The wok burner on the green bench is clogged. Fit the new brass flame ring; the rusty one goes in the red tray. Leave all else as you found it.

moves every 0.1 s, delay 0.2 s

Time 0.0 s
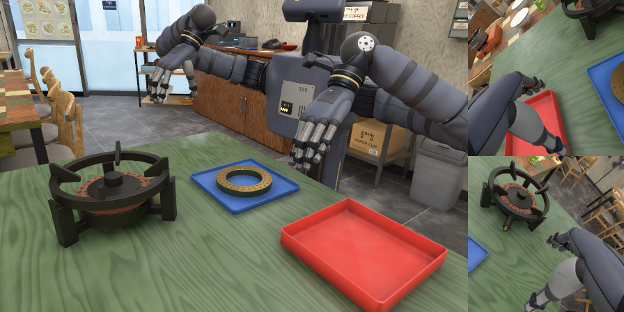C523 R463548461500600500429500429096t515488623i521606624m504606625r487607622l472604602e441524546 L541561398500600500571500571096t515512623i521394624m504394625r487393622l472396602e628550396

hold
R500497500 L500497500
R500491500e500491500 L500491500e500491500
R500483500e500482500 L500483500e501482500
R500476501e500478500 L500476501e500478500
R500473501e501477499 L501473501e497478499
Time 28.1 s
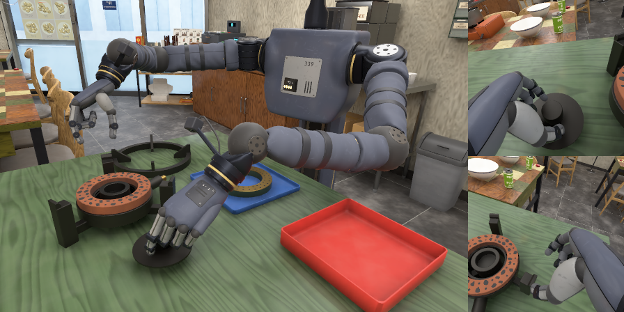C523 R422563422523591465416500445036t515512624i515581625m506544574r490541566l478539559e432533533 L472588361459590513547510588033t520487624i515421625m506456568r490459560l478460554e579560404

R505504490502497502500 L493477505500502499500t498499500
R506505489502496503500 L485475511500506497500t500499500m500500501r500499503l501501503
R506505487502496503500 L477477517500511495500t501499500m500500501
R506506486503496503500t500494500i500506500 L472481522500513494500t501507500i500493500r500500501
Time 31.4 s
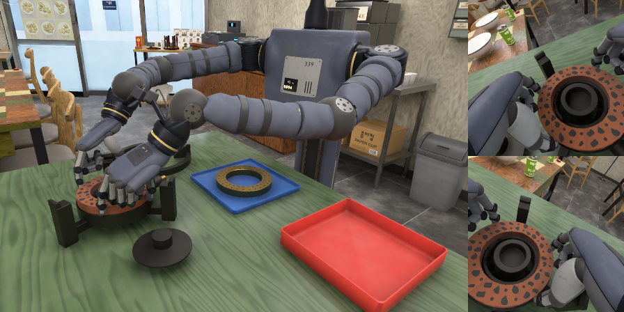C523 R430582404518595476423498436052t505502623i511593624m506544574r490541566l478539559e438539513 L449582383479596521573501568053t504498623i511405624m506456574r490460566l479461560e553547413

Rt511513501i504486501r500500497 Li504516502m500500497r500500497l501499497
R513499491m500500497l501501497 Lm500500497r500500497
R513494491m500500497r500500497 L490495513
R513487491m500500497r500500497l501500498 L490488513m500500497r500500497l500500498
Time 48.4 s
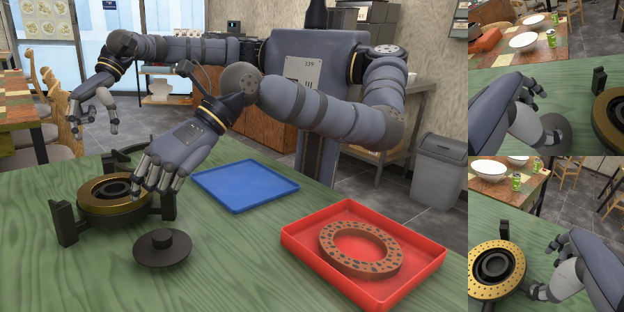C523 R424559417522592467419499442039t515511624i515584626m506544574r490540566l478539559e433524528 L469566365460591513550509586040t515491624i515416625m506457574r490460566l479461559e575549401

R498509503t500505500i500495500m500500499 L502514499500499500500t500493500i500507500m500500499r500500499
R500504501t501500500i500499500m499500500 L501507500t499500500i500498500m500500501r500500501
R500501501500501500500t500499500m499500500 Lt500501500
Rm500500501 L500500500
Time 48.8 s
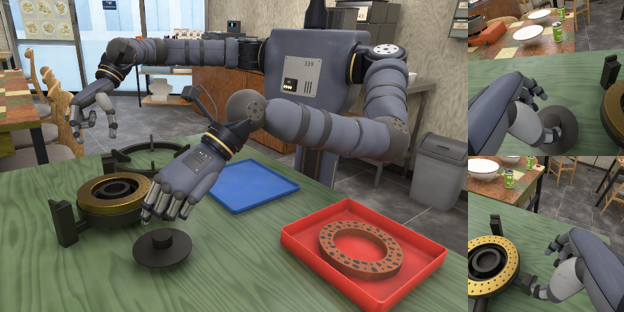C523 R422563421524591465417500445035t515513624i515581626m506544574r490540566l478539559e432526533 L471575363459590512547510588033t515487624i515421625m506457574r490460566l479461559e578554402

R500500500500500500500m501500500
L500501500
L501505500
L501510500
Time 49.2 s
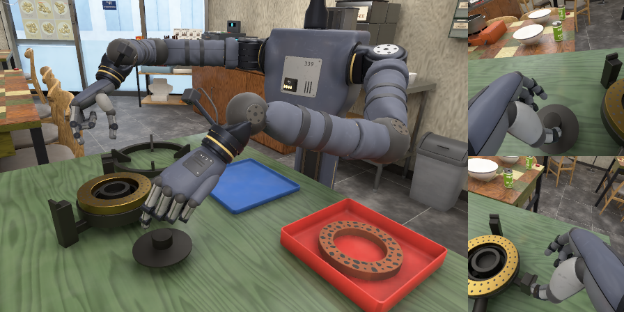C523 R422563421523590464416500445035t515512625i515581626m506544575r490540566l478539559e432527533 L471576363459590512547510588035t515487624i515419625m506457575r490460566l479461559e578555402

L501515499
L501518499
L501518500
L500515500t500496500i500504500
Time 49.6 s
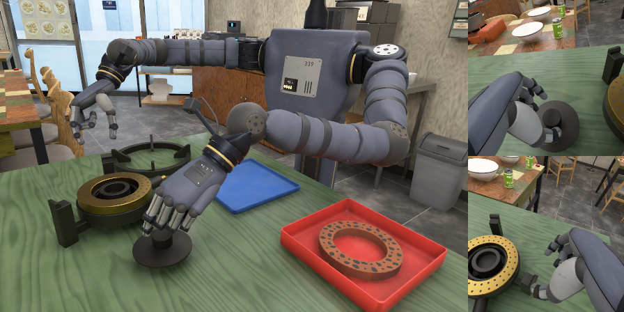C523 R422563421523590464416500445035t515512625i515581626m507544574r490540566l478539559e432527533 L472581363459590512547509588035t515488624i515419625m506457575r490460566l479461559e579557403

L500512500t500493500i500508500
L500508500t500491499i500508499m500500499r500500499
L500504501t500498500i500502500
Lt500497500i500504500
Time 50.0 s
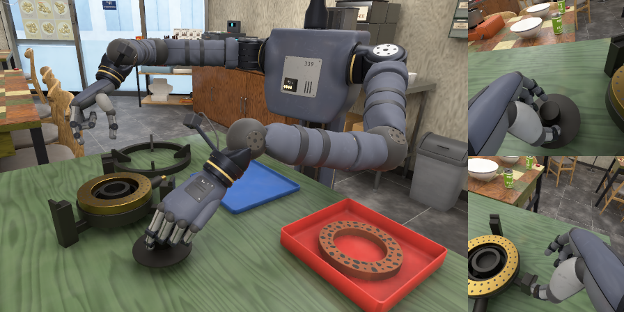C523 R422563421523590464416500445035t515512625i515581626m507544574r490540566l478539559e432527533 L472587363459590512547510588028t515483624i515424625m506457575r490460566l479461559e579560404

Lt500497501
Lt500493500m500500501
Lt500496500i501504500
Lt501485496i502515496m500500498r500500498l500499498
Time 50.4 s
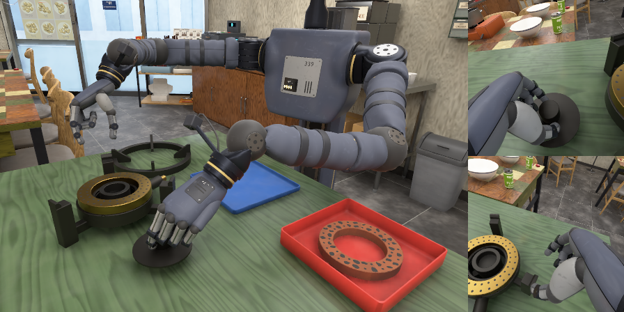C523 R422563421523590464416500445035t515512625i515581626m507544574r490540566l478539559e432527533 L472587363459590512547510588023t516480625i515428625m506457574r490460566l479461559e579560404

Lt501475492i503526492m500500497r500500497l501500497
L500502500t502473491i504529490m500500497l501500497
Lt501472491i504530490m500500497r500500497l501499497
Lm500500497r500500497l501500498
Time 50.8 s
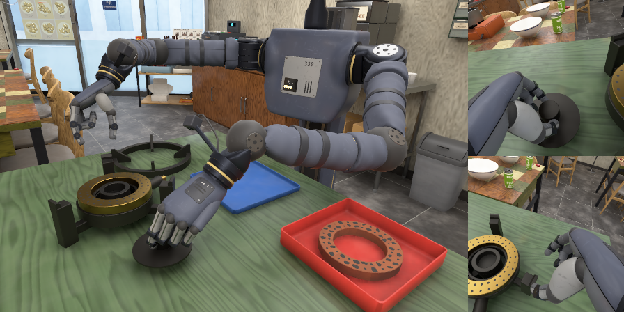C523 R422563421523590464416500445035t515512625i515581626m507544574r490540566l478539559e432527533 L472588363459590512547509588017t516475624i515430625m506457572r490460563l479461557e579560404

Lm500500497l500500498
Li504529489m500500497r500500497l500500498
L500501500
L500496500m500500497r500499497l500499498
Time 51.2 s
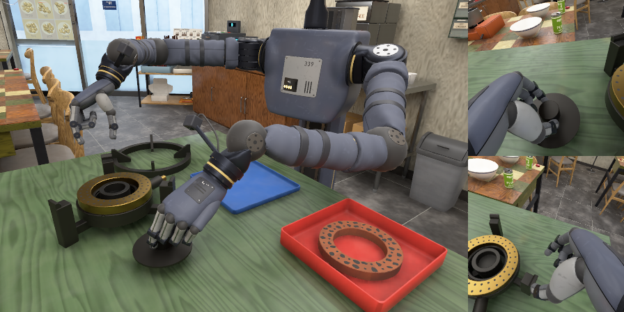C523 R422563421523590464416500445035t515512625i515581626m507544574r490540566l478539559e432527533 L472588363459590512547510588016t516475624i515431625m507457568r490460560l479461554e579560404

L500489500
L499479501t501476492i504525492m500500497
L499469502t503474491i505525491m500499498r500499499l500499499
L496461505i505526491m500499498e496481494
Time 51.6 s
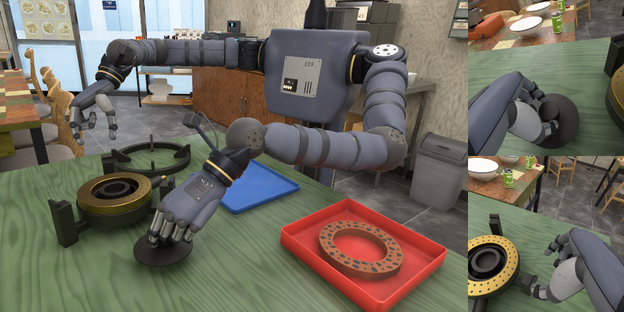C523 R422564421524591465416500445035t515512625i515581626m507544574r490540566l478539559e432527533 L472586363459590513547509588017t515475624i514431625m507457565r490459557l479460552e579560404

L492459508m500499499r499499499l500499499
L483460516m500499499r499499499
R500500501 L475465524t504473491i502527490
L468474530
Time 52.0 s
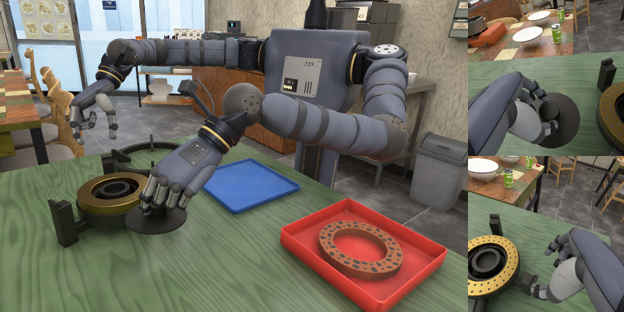C523 R422563421523591465416500445035t515512625i515581626m507544574r490540566l478539559e432527533 L469571365459590512547509588017t514475624i517431625m507455563r490458557l478459551e577553402

L465485533
L466494532
L469497529e474493513
L474500525t505474492i503526491r500499499e478494512
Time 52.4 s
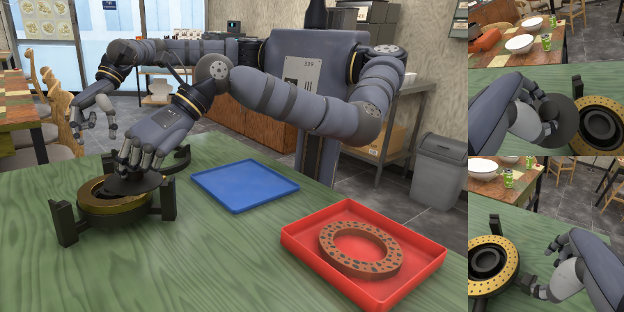C523 R422564421523591465416500445035t515512625i515581626m507544574r490540566l478539559e432527533 L455562379459590512547509588017t514475624i516431625m507455563r490458556l478459551e564548406

L478500522e481496512
L483502518e483499511
L486503514t503475492i504524492e488499509
L491504509
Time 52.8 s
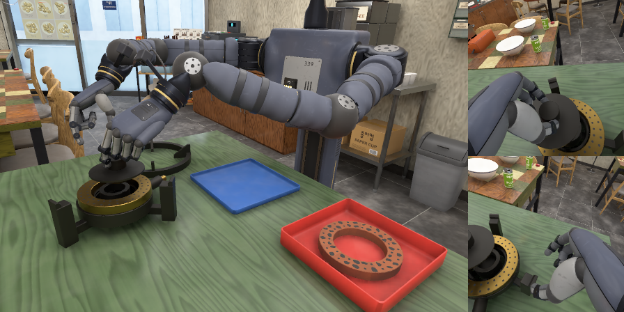C523 R422564421523591465416500445035t515512625i515581626m507544574r490540566l478539559e432527533 L444563390459590512547509588018t516476624i515431625m507455563r490457556l478459551e554545412

L495503505
L499502502t502476492i504523492
hold
Li504523493
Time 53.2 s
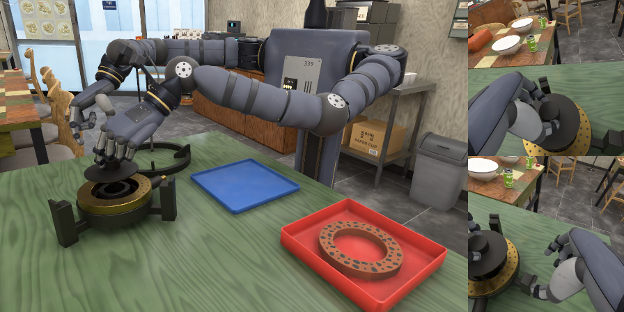C523 R422564421523591465416500445035t515512625i515581626m507544574r490540566l478539559e432527533 L440566393459590512547509588018t517476624i515431625m507455563r490457556l478459551e551546415

Li504523492
hold
hold
L502497501
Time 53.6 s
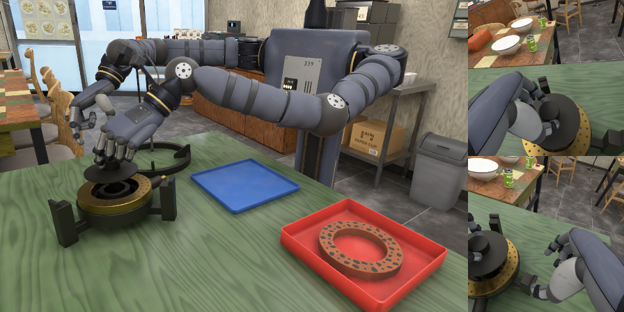C523 R422564421524590465416500445035t515512625i515581626m507544574r490540566l478539559e432527533 L440566393459590512547510588018t517476624i515431625m507455563r490457556l478459551e550546416

Lt501475492i504524492
hold
hold
L502501501
L502506501
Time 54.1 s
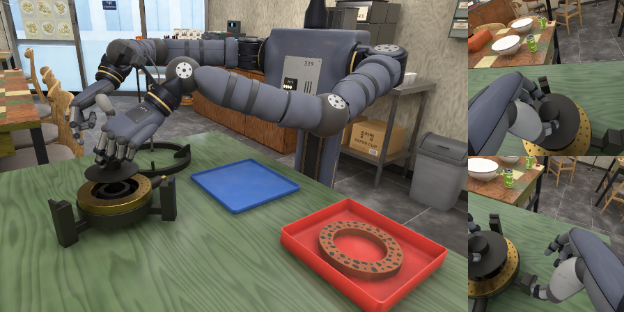C523 R422564421523591465416500445035t515512625i515581626m507544574r490540566l478539559e432527533 L441566394459590512547510588018t516476624i515431625m507455563r490457556l478459551e551546415

L502510501
L501512501
L501512500
L501510500
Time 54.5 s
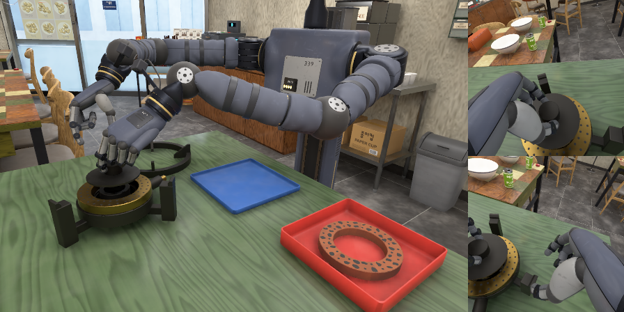C523 R422564421523591465416500445035t515512625i515581626m507544574r490540566l478539559e432527533 L441569394459590512547510588018t515476624i515431625m507455563r490457556l478459551e551548415

L501507500
L501505501
hold
hold
